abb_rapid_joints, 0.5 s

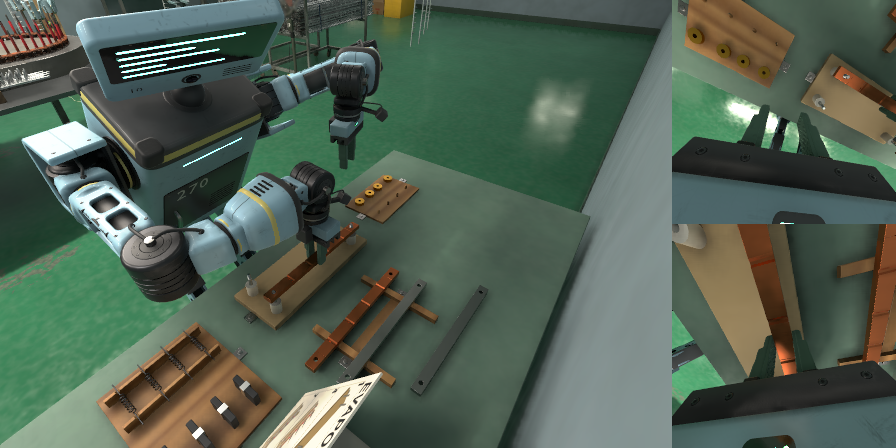R joints 118 10 -86 95 88 -94 -5, 461 22 67, -1 -2 -100, 100 0 -1, 24. L joints 148 63 -96 131 111 -96 83, 373 263 185, 0 0 -100, 25 -97 0, 40. Torso joints 352. Base. Camera 879 -412 674, -48 59 -65, 78 62 -2
T_ROB_R: MoveAbsJ [117.9,9.6,-86.5,94.8,87.7,-94.2,-4.8], vmax, fine, tool0;
T_ROB_R: g_MoveTo 23.8;
T_ROB_L: MoveAbsJ [147.8,63.1,-96.1,130.7,111.0,-95.5,82.8], vmax, fine, tool0;
T_ROB_L: g_MoveTo 40.3;
Set_torso [351.9];
Set_base [0.0,0.0,0.0];

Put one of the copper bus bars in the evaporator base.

T_ROB_R: MoveAbsJ [117.6,9.7,-86.6,94.9,87.3,-94.0,-4.7], vmax, fine, tool0;
T_ROB_R: g_MoveTo 10.0;
T_ROB_L: MoveAbsJ [147.8,63.1,-96.1,130.8,111.0,-95.5,82.8], vmax, fine, tool0;
